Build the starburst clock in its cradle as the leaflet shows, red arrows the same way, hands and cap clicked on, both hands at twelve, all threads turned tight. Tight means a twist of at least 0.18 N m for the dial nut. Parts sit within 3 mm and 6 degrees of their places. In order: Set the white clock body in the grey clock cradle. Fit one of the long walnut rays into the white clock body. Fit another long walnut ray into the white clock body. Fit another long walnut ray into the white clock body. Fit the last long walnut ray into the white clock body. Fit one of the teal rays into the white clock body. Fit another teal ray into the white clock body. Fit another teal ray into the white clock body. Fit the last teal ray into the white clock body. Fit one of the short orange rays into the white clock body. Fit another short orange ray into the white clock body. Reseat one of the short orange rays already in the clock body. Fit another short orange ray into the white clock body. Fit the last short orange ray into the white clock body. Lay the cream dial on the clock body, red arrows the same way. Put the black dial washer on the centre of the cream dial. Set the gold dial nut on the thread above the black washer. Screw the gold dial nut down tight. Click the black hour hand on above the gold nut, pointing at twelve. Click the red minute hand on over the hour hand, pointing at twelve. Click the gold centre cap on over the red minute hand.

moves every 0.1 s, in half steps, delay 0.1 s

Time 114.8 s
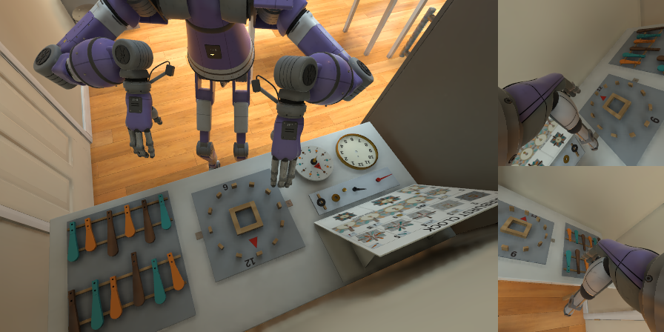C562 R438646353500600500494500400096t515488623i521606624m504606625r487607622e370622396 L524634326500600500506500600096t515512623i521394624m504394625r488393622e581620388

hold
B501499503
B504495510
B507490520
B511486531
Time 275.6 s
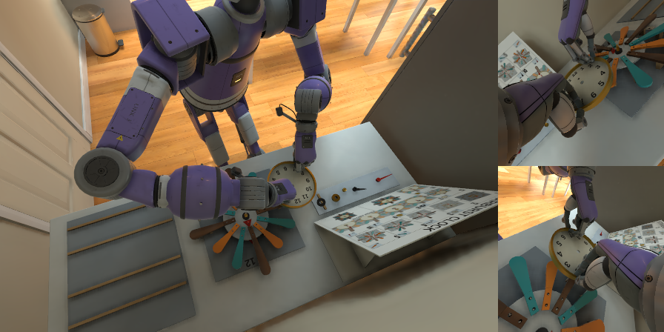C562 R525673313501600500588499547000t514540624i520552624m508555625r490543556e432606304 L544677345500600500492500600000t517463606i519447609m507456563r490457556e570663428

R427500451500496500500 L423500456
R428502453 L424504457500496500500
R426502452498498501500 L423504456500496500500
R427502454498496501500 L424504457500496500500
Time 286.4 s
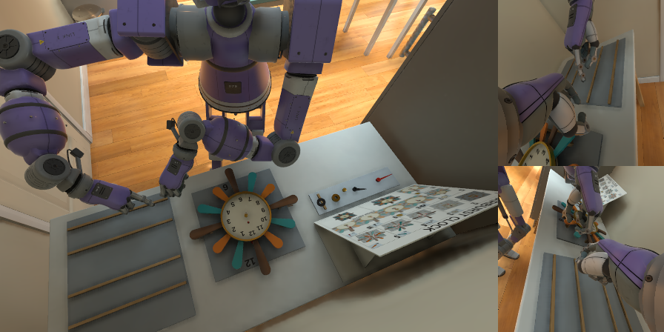C562 R417674310502600493599497485000t533580595i529611621m505540565r490537559e370599378 L452674324502600493552505585011t517472606i517434608m507457574r490460566e534658352

Rt500498500 L576510497499482494500
L600512495497476490500
L615512494496474489500e576506513
L620510493498472488500e580500513
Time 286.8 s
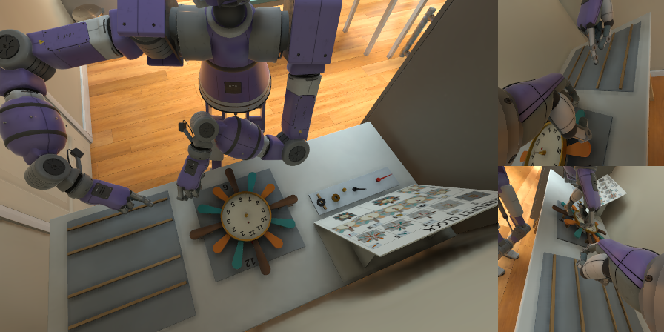C562 R418674310502600493599497485000t533578595i529610622m505540564r490537558e370599378 L471676324508599492540505592025t517481606i516426608m507457574r490460566e548661356

R515502503500502496500 L624504493498470488500e579498516
R537508509499506489500 L624498493498470488500e577494519
R563514515498510480500 L620498493500472488500e575490520
R587518521499514473500 L624500493500472488500e579484523
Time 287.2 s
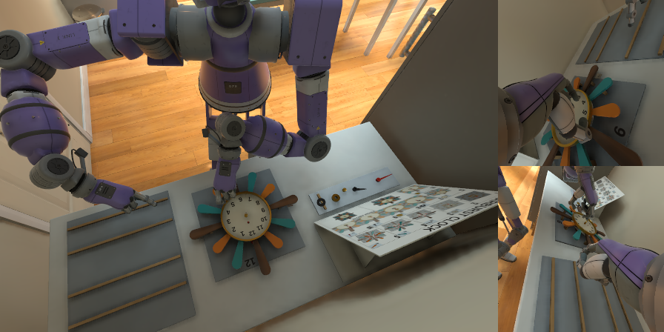C562 R423675311507599492598492482000t533578595i529610622m505540564r490537558e370600378 L498676322518598493520504598025t517481606i516426608m507457574r490460566e565659360

R604522523497516470500 L624506493501470486500e581482526
R607522523494518469500 L621512492501472486500e579476532
R608522525493518467500 L621520492502472487500e582468537
R606522526492516468500 L620526493503472489500e579464539
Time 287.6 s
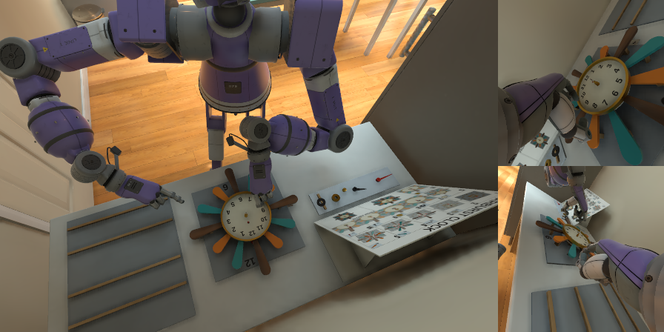C562 R446679316528595488591469471000t533578595i529610622m505540564r490537558e371606376 L525678321527596499499502600025t517481606i516426608m507457574r490460566e583654367

R592522522492514473500 L619528492503472489500e572460540
R575522516493512479500 L619530492502472487500e567458538
R557524508496508484500e519568514 L619530492502472487500e560454535
R536526499e520556507 L612526493503474489500e553454530
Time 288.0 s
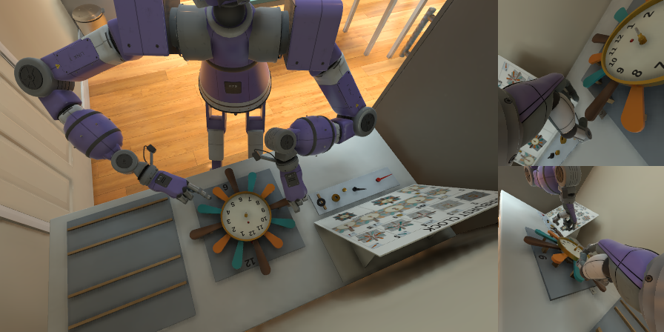C562 R466684320544588480580452464000t533578595i529610622m505540564r490537558e375619377 L552684320535593508477500597025t517481606i516426608m507457574r490460566e598644376

R523526492e518540499 L592524493502478492500
R519526489 L562526496502486495500
R515520494 L533520498501492497500
L511508499
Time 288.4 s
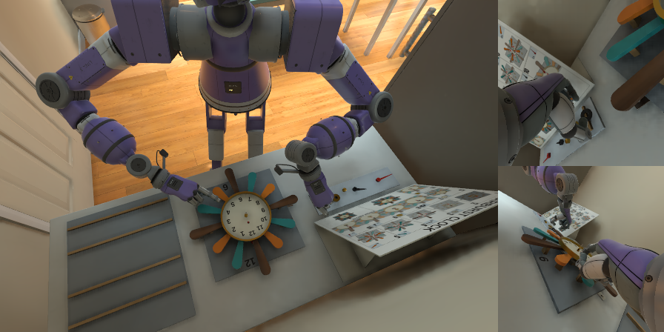C562 R471690319546587480579450464000t533578595i529610622m505540564r490537558e378627376 L570690320538591515464500593025t516481606i516426608m507457574r490460566e604639380

hold
hold
hold
R500502500
R504504498
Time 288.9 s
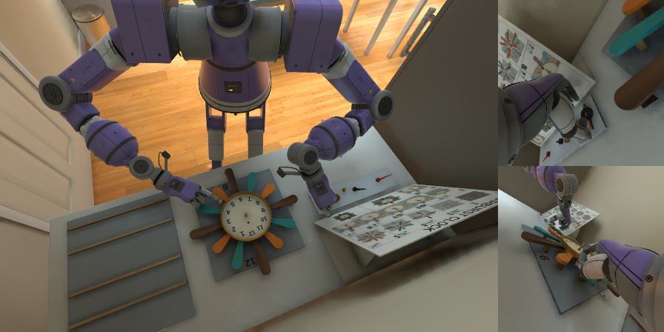C562 R471690319545587479579450464000t533578595i529610622m505540564r490537558e378627376 L570690320538591515463500593025t517481606i516426608m507457574r490460566e604639380

R505508497
R505508497
R505508497
hold
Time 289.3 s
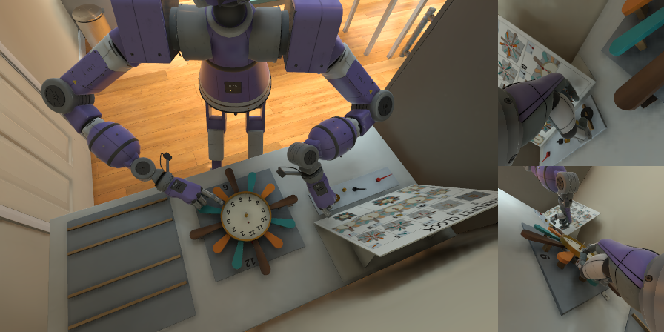C562 R473692318546587479579450464000t533578595i529610622m505540564r490537558e379628375 L570690320538591515463500593025t517481606i516426608m507457574r490460566e604639380

hold
L501502502
R503504501 L505512504501504497500
R504506500 L510524506502506495500
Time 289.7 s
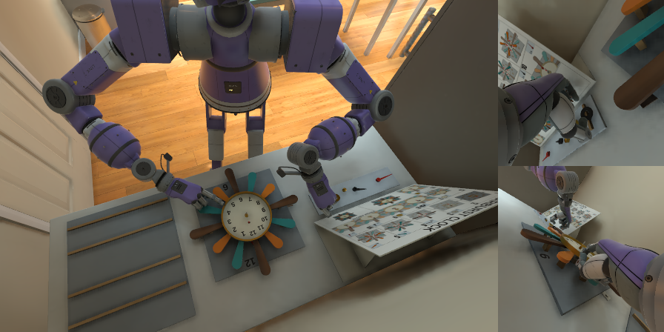C562 R473692318546586479579450464000t533578595i528610621m505540564r490537558e380629375 L571691320539591515464500593025t517481606i516426608m507457574r490460566e604638380

R504506498 L510526506503504496500
R505508497i501499500 L509520504
L505510502
R506510499
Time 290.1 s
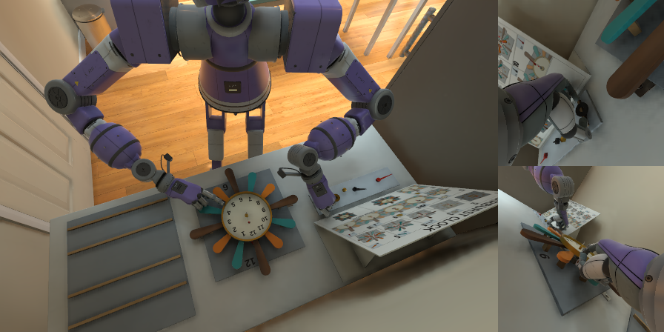C562 R473692318547586479578449464000t533578595i529610621m505540564r490537558e380630376 L572695321541590515466500594025t517481606i516426607m507457574r490460566e604638382

L502502499
hold
hold
R506510499
hold
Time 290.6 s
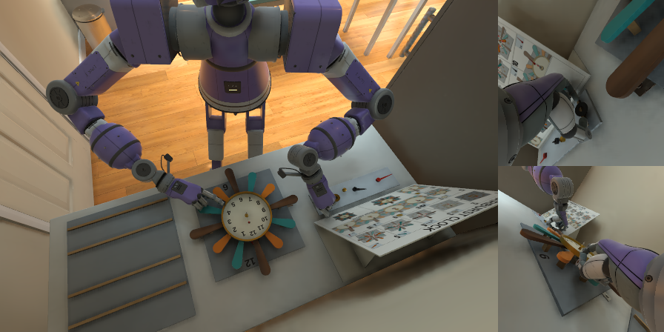C562 R473692318548585479578448464000t533578595i529609621m505540564r490537558e380630376 L572695321541590515466500594025t517481606i516426607m507457574r490460566e604638382

L504502498
hold
R506512499 L504502498i500499501
hold
R506512499501502506500i500501500
Lt500498500i500502501
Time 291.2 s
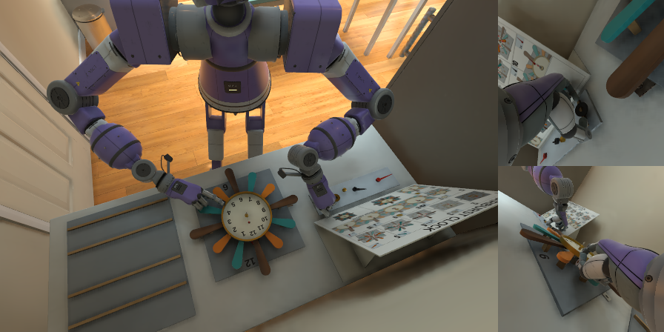C562 R473692318548585478577448464000t533578595i529609621m505540564r490537558e381631377 L572695321541590515466500594025t517481606i517426607m507457574r490460566e604638382

Ri500501500 Lt500495500i500505500
hold
Li500505500
Ri500502499 Lt501497500i501505500
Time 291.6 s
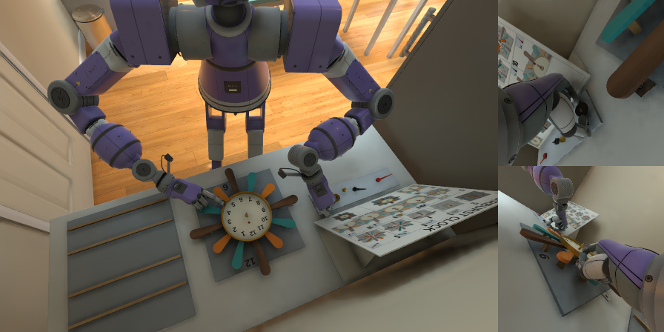C562 R473692318548585478577447464000t533578595i529609622m505540564r490537558e381631377 L572695321541590515466500594018t516477606i517431607m507457574r490460566e605638382

hold
Lt501498500i501504500
Lt500497500i500504500
Ri500501500 Lt500501500i499500500
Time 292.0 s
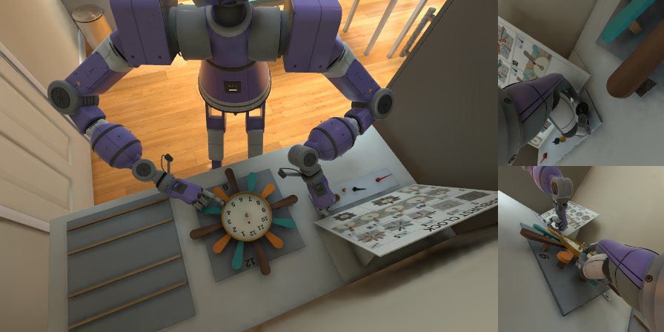C562 R473692318548585478577447464000t533578595i529609621m505540564r490537558e381631377 L572695321541590515466500594014t517475606i518435607m507457574r490460566e605638382

Lt500499499i500502499m500500499
Lt500497498i501504498m500500497r500500497
hold
Lt500496499i501505499m500500497r500500497
Ri500502500 Lm500500497r500500497
Lm500500497
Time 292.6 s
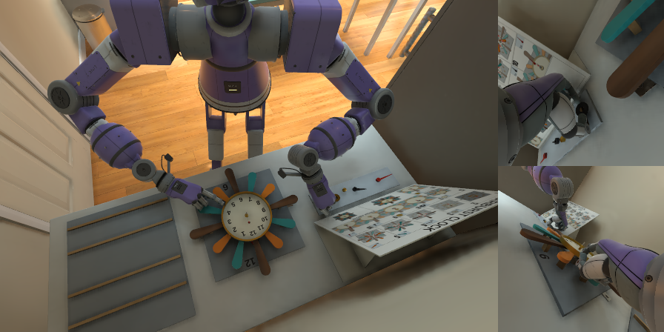C562 R473692318548585478577447464000t533578595i529609621m505540564r490537558e381631377 L572695321541590515466500594013t517474607i518434608m507457570r490459562e605638382

Lm500500497r500500497
hold
L502498499m500500497r500499497
L502474499
Ri501503499 L498448496500502500500i501506497m500500497r500499498
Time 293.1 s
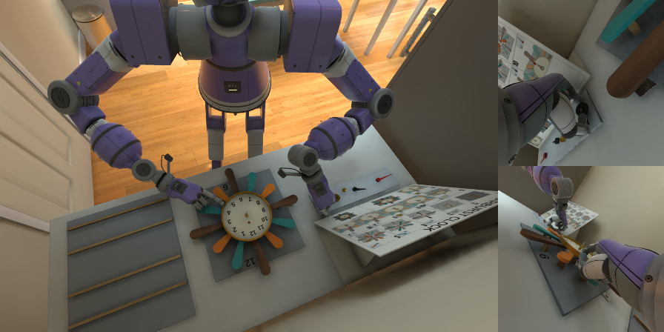C562 R473692318548585478577447464000t533578595i529609622m505540564r490537558e381631377 L572694321541590515466500594013t517474607i518434608m507457566r490459558e605638382

L470438491498510505500
L437442485498522513500m500499498r500499499
Ri500504498 L409460480496532518500
L391482476496538523500e469528469
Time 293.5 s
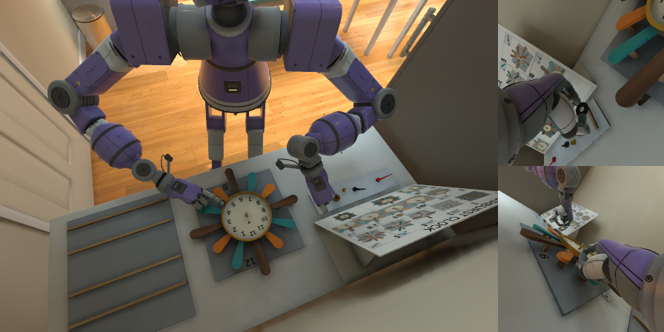C562 R473692318548585478577447464000t533578595i529609622m505540564r490537558e381631377 L563682319537593509477500597013t517474607i518434608m507456564r490458556e603639378

L384492475497540524500e463530466
L385492474500538525500e460530465
L385488474502540524500e455528461
L383486473505540525500e453524455
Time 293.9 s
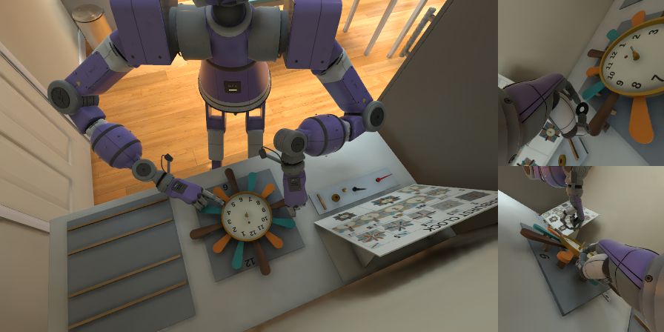C562 R473692318548585478577447464000t533578595i529610621m505540564r490537558e381631377 L536679313521598499506499600014t517474607i518434608m507456563r490457556e594645369

L384490472505540525500e452520454
L391496473506538524500
L420504480505528518500
L449510487504518511500
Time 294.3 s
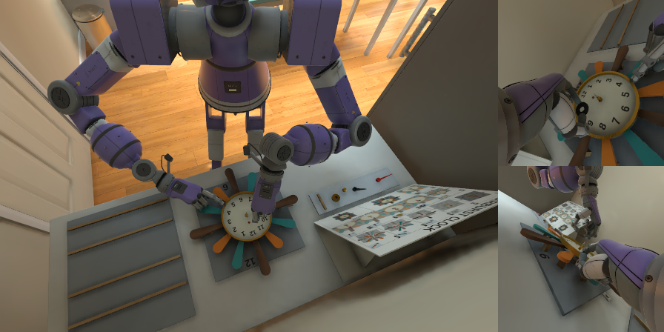C562 R473692318548585478577447464000t533578595i529610621m505540564r490537558e381631377 L512677307504600499535499594014t517474607i518434608m507456563r490457556e584649360

L478510494501508506500
L495504496500502504500
hold
hold
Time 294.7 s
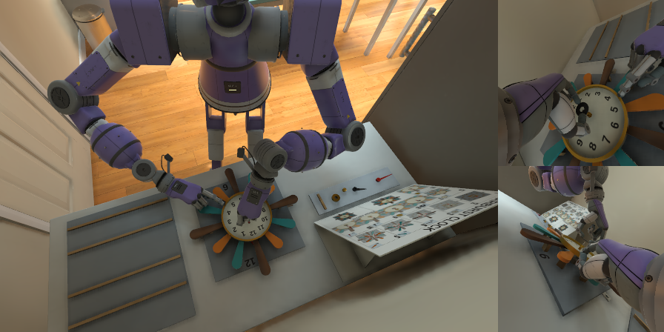C562 R473692318548585478577447464000t533578595i529610621m505540564r490537558e381631377 L506679306500600500540500592014t517474607i518434608m507456563r490457556e583650359

L504502498500500500500
hold
hold
L502504499
L504506498
